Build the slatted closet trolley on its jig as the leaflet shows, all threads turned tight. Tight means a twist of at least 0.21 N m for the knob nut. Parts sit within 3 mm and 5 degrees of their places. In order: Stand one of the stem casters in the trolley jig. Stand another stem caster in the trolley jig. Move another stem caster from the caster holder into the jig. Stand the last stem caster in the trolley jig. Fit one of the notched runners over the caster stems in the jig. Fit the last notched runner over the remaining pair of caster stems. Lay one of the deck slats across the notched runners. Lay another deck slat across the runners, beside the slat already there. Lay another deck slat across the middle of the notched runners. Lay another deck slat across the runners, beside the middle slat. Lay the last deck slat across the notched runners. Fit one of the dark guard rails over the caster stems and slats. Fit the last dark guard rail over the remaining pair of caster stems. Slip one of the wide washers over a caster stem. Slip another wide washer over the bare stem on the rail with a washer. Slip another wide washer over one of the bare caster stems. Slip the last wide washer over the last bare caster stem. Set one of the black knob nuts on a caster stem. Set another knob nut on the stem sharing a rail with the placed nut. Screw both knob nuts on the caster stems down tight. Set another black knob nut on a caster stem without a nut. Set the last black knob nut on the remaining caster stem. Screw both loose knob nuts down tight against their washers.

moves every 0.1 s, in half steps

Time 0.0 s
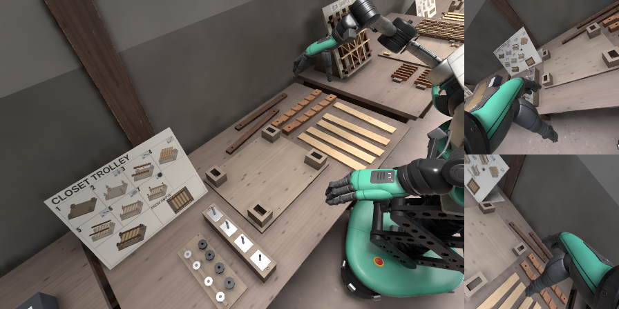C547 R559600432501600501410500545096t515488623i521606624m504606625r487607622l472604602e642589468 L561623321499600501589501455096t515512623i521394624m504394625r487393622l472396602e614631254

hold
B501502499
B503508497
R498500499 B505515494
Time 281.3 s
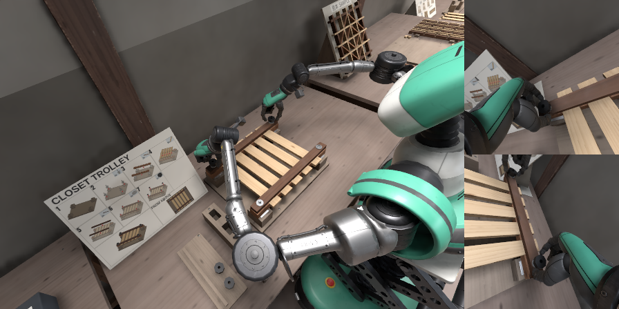C547 R526653446499600501400499492021t515522624i515572625m506543574r491540566l479539560e634612451 L464654388500600501585501447021t515478624i515428625m506457573r490460565l479461559e497623291

R499498502499400502500t500502500i500499500 L498498499500402500500t500498500i500502500
R499500502500396500500t500505500i500497500 L500500500500396500500t500496500i500504500
R498500499500398500500e413510470 L502500501497398501500e502498595
R499500497500430500500t500501500i500497500 L502500501496430500500t500497500i500504500
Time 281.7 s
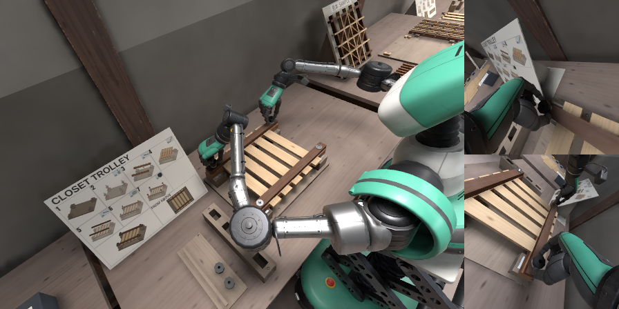C547 R526654446498600501431499427018t515524624i516571625m506543574r491540566l479539560e621617447 L464654388500600502599500517018t515476624i515430625m506456574r490460566l479461559e497624308

R499498497500474500500t500499500i500497500 L501498498497476501500t500497500i500504500
R501498498500536500500i500497500 L502498497497536501500t500502500i500504500
R501498498500584500500t500499500i500497500 L501498498498582499500t500501500i500501500
R503498499500602500500i499497500e582478527 L501498498498600499500t500493498i501507498m500500499r500500499l500500499
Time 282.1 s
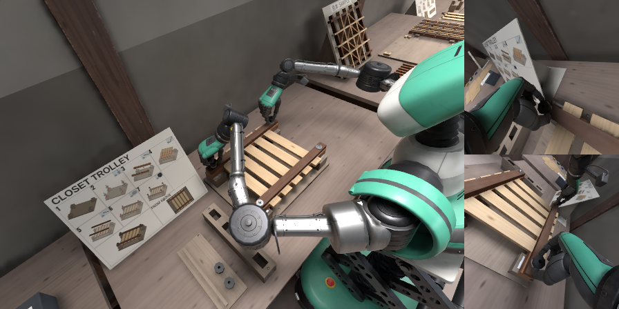C547 R525654446498600501420499440018t515522625i516568625m506543574r491540566l479539560e625617449 L463654388500600500600500501018t516477624i515432626m506456574r490460566l479461559e496624304

R503498499499602502500i499496500 L503498499500602500500t500484496i502514496m500500497r500500497l501500497
R502498501499598502500t500506499i500496499 L501500498501600498500t501479494i503519494e507492429
R500500500501596503500t501514497i502489497m500500498r499500497l500500498 L501498498501596498500t500482495m500500497r500500497
R500500500501596503500t502520495i503483494m500500497 L501498498501596498500m500500497r500500497l501500498
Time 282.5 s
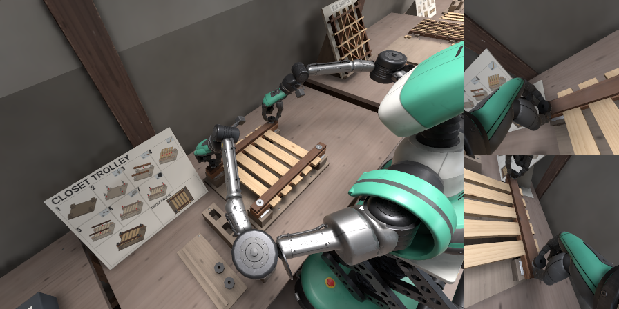C547 R526654446499600501400498507014t515525624i516566625m506543573r490540566l479539559e635610451 L464654388500600499576500435013t516473623i516433625m506456571r490460563l479461557e498623290

R502500501499602502500t502519495i502482494l500500497e478484494 L500500500501602498500m500500497l500500498
R502498501499606502500i502481494m500500497r500500497 L500500500501606498500i502519494m500500497r500500497l500500498
R500500500501606503500m500500497l501501498 L500498500501608498500m500500497r500500497l500500498
R501500498500608500500m500500497r500500497l501501498e422480470 L500498500501608498500
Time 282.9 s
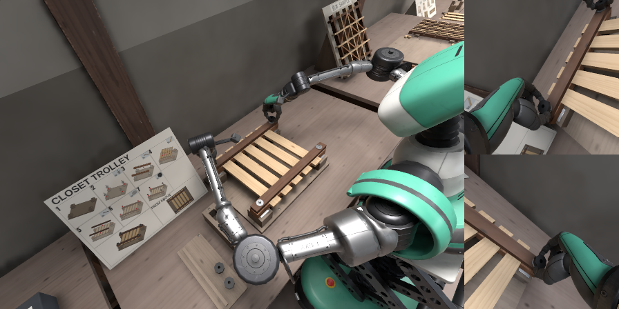C547 R526654446497600500425498567013t515527624i515566625m506543570r490540562l479540556e627606449 L463654388499600499520499402013t516473624i515434625m506456568r491460560l479461554e498624290

R501500498498610499500m500500497r500500497l501501498e408478459 L500500500502610497500m500500497r500499497l500499498
R501498498500602500500t502513497i502487496r500500498l500500499 L500498500502604497500t500488497i502513497m500500498r500499499
R501498498501566498500t500504499i500496499m500500501r500500501l500500501e445492468 L500498500501568498500t500496499i501504499m500500501r500500501l500500501
R501498498501520498500t500499500i500501500 L502498501500520500500t500501500i500499500
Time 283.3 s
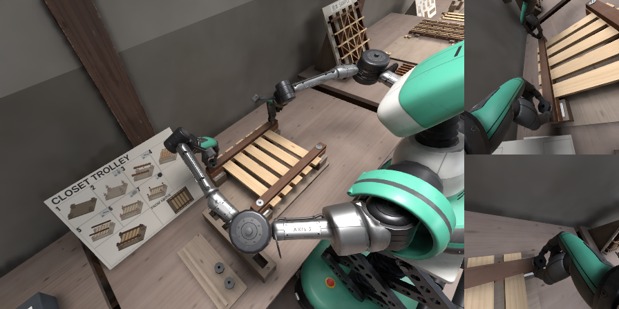C547 R525654446497600501493499600013t515526624i515566625m506543567r490540560l479540554e612604441 L463654388500600500447500415014t517473624i515433625m506456565r491459558l479460552e497625306

R504498498501460498500t500499500i500501500 L503498499500460500500t499502500i500499500
R503500499501412498500t500498500i500501500e571502537 L501498498500414500500t499502500i500498500
R503500499501392498500t500497500i500502500 L501498498501396503500t500502500i500498500e506492410
R501498498499392497500 L503498499501392503500t500502500
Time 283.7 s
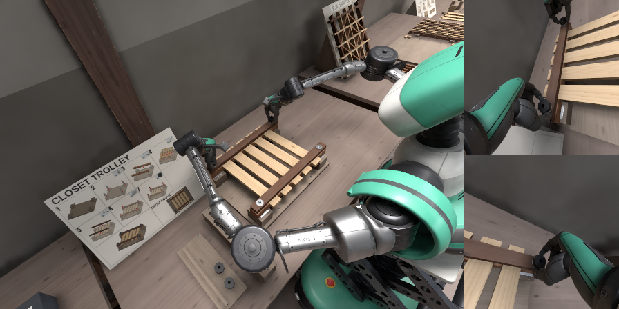C547 R526654446498600501446498584017t515524624i515569625m506543569r490540561l479540556e623604447 L463654388499600499493499400018t516476624i515430625m506456567r491460559l479461554e497625293

R501498498498392499500t500498500i500501500 L503498499502392501500t500501500
R501498498500392500500t500499500e557524519 L502498501502394501500m500500501r500500501
R500498500499396502500i500501500m500500502r500500502l500500501 L500498500502398501500i500499500m500500502r500500502l500500502
R498498499499402502500i500501500l500500502 L500498500502404501500
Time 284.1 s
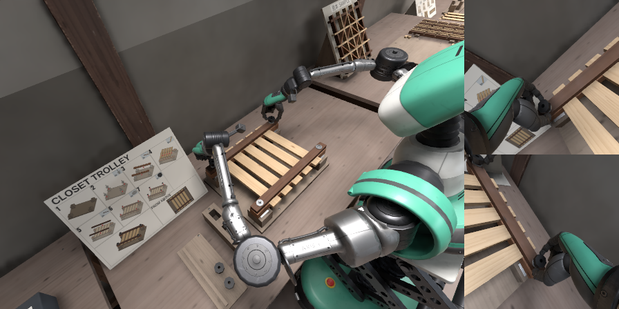C547 R526654446499600501403499524020t515522624i515571625m506543569r490540562l479540556e634609451 L464654388500600500564500424019t516477624i515429625m506456568r491460560l479461554e498623288

R498498499499404502500i500501500m500500502r500500502 L500500500502406501500t499501500m500500502
R499498502499402502500m500500502r500500502 L502500501499404502500m500500502r500500502l500500502e492498563
R499498502499400502500t500503500i500496500m500500504r500500503l501499502 L502500501499400502500t499498501i500503500m500500505r499500505l500500504
R500498500500394500500t500504500i500495500 L499498502499396502500t499497501i500504500m500500505
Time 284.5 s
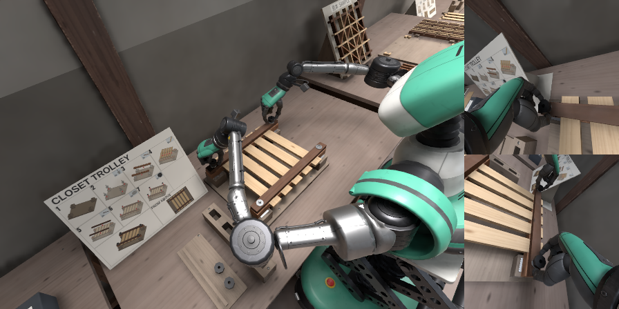C547 R526653446498600502411499455020t515522624i515571625m506543572r490540565l479540558e629616450 L464654388500600501599501483020t515477624i515429625m506456571r491460563l478461557e497623299

R499500497500402500500 L500500500498404499500i500504500e502498591
R498500496497438501500t500501500i500495500 L502500501498438499500t500495500i500504500r500500501
R499498497498488499500t500499500i500495500 L503500499497486501500t500499500i500504500
R501498498501548498500i500495500e547492520 L501498498497546501500i500505500
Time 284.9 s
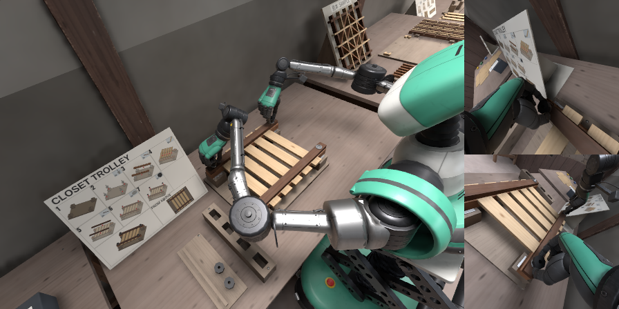C547 R525654446498600500439499421016t515523624i515566626m506543574r490540566l479539559e618618446 L463654388499600501596500527015t514475625i515432626m506456574r490460566l478461560e497623311

R502498501502590501500t500501500i500498500 L501498498498588499500t501494499i501506499
R503498499499602502500t501510498i501492497m500500499r500500499l500500499 L502498497498602499500t501485496i502512496m500500497r500500497l501500498
R502498501499600502500t502517496i502484495m500500497r500500497l500500497e562466515 L503498499498602499500t501477493i503518493
R502500501499598502500t502521494i503479492 L501498498501598498500i503519493m500500497r500500497l501499497
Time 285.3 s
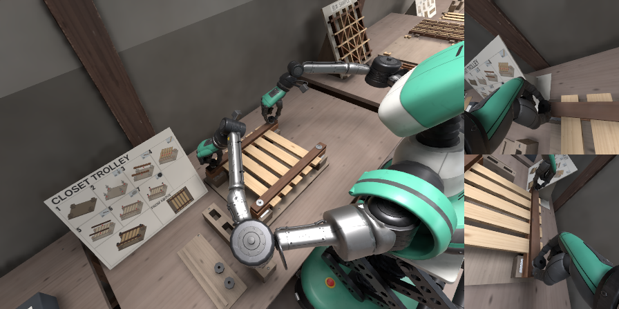C547 R526654446499600501403499476015t515524624i515565625m506543573r490540565l479539558e632613451 L463654388500600499592500461013t516473624i515433625m507456572r490460564l479461558e497623295

R502498501501596503500i503480493m500500497r500500497 L501498498501596498500i503520494m500500497r500500497l501500497
R502500501501596503500t502520495m500500497r500500497l501501498e497480498 L500498500501598498500t500480494m500500497r500500497
R502500501499602502500m500500497l501501498 L500498500501602498500m500500497r500500497l500500498e503498483
R502500501499606502500m500500497r500500497l501501498 L500498500501606498500m500500497r500500497l500500498
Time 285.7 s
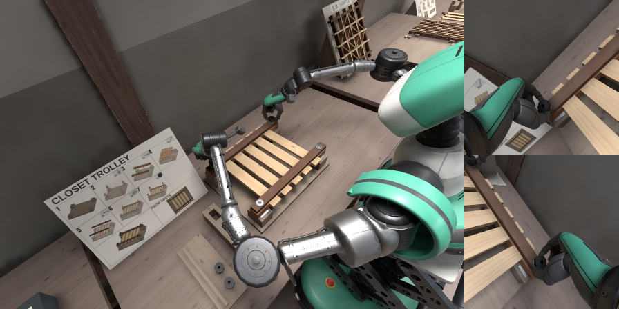C547 R526654446498600500411498545013t515526624i515565625m506543569r490540561l479540555e633608451 L463654388499600499544499410013t516472624i515433625m507456569r490460561l479460555e498623288

R502500501500608500500t502518495m500500497r500500497l500500498 L500498500501606498500
R503500499500608500500 L500498500502608497500m500500497r500499497l500499498
R501500498500610500500m500500497r500501497l500500498e408486459 L500498500502610497500
R502500497501596498500t501511498i501487497m500500499r500500499 L502498501501598498500t500488497i502513497r500500499l500500499
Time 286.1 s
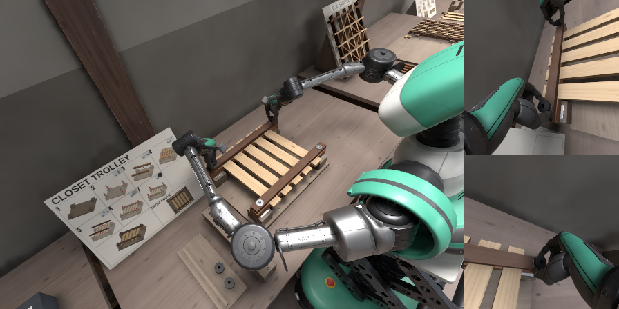C547 R525654446497600500470499595013t515526624i515565625m506543566r490540559l479540553e618604445 L463654388499600500468500405013t516472624i515433625m507456565r490459558l478459553e497625299

R502498497501560498500t500502500i500498500m500500501r500500501l500500501e448490470 L502498501501560498500t500498500i500502500m500500501r500501501l500501501
R504498498501508498500t500499500i500501500 L503498499501508498500t500501500i500499500m500500502e497492508
R503500499501448498500t500499500i500501500 L503498499500448500500t500501500i500499500
R503500499499406497500t500498500i501501500 L501498498499408502500t499502500i500498500
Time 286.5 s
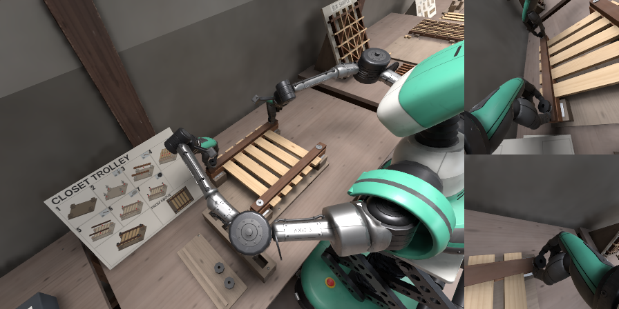C547 R525654446498600501479498598016t515524624i515568626m506543567r490540559l479540554e615603443 L463654388500600500460500409016t516474625i515431626m507456567r490460559l478460554e497624301

R504500498499392497500t499498500i500502500e586510539 L503498499500394500500t500502500i500498500
R501498498500390500500t500497500i501503500 L503498499502392501500t500505500i500496500m500500502r500500502l501500502
R499498497500390500500t500499500i500502499 L502498501502394501500m500500504l501500504
R501498498500392500500e553524517 L502498501502396501500t500502500i500498500m500500505r500499504
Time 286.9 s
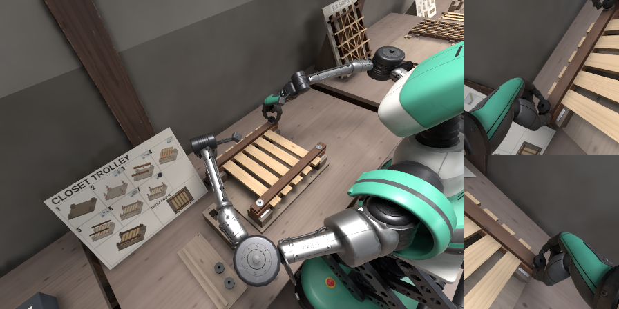C547 R526654446499600501422499562020t515522624i516571626m506543567r490540560l479540554e631607450 L463654388500600500526500403020t516477625i515428626m507456568r490460560l479461555e498623287

R500498500499398502500i499502500m500500503r500500502l500500502 L502498501502400501500m499500505r500499504l500500504
R499496502499402502500t500499500m500500505l500499504 L500498500502404501500i500501500l500500502
R499500502499404502500m500500506 L500500500500404500500r500500502
R499498502499402502500r500500502l501499503 L500500500499402502500m500500501r500500502l500500501e491498565
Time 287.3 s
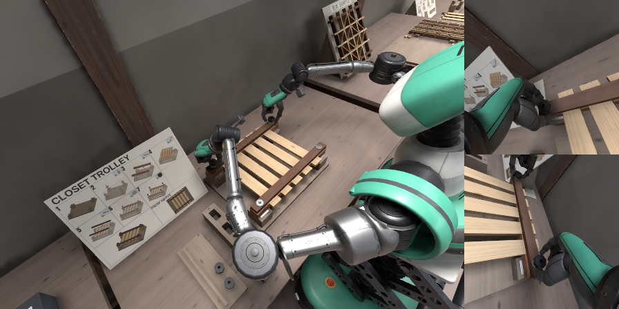C547 R526654446499600501401499486021t515522624i515573626m506543571r490540562l478540557e633613451 L464654388500600501588500453022t516479625i515427626m506456573r490459564l479461559e497623292

R497498501499398502500t500505500i500494500m500500503r500500505l501500502 L500500500497400501500t499494500i500506500
R498498499500394500500 L500498500497394501500i500507500
R499498497499408502500i500493499l500500501e420504469 L502500501497408501500i500507500
R499500497499446502500t500499500i500493500 L502500501497446501500t501499500i500507500
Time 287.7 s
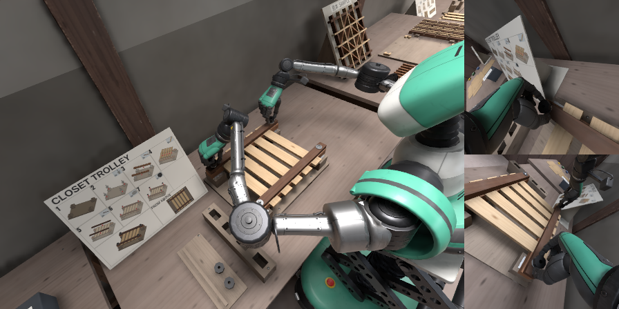C547 R526654446498600501435499424016t515524625i515568626m507543574r491540566l479539559e619617447 L463654388499600501598500522016t514475625i515432626m506457574r490460566l479461560e497623309

R500498500500478500500t500506499i501493499m500500499r500500499 L501500498498478499500t501493498i501508498
Rt500515496i502487496m500500497r500500497l500500498 Lt502485496i502514496m500500497r500500497l500500498
Rt501520495i503484495 Lt502477493i503520492l501500497
Rt499513497i501490497m500500497r500500497l501500497 Li503519493m500500497
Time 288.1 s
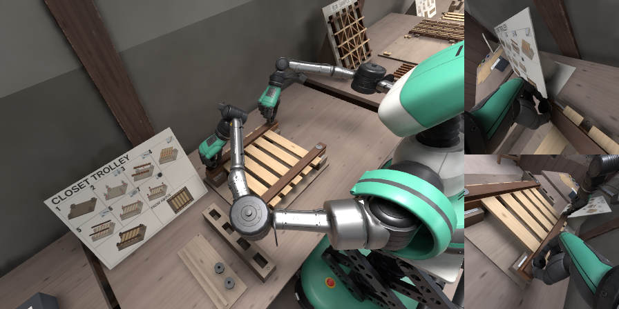C547 R526654446498600500443499418014t516525624i515565625m507543572r491540564l479539558e616617445 L463654388500600501595500531014t515474624i515435626m506456572r490460564l479461558e497623312

Rt499509498i501493498m500500497r500500497 Li503520493m500500497r500500497l501499497
Rm500500497l501501498 Lm500500497
Ri501492498m500500497r500500497l500500498 Lm500500497r500500497l500500498
Rm500500497r500500497l500500498 Lm500500497r499500497l500500498
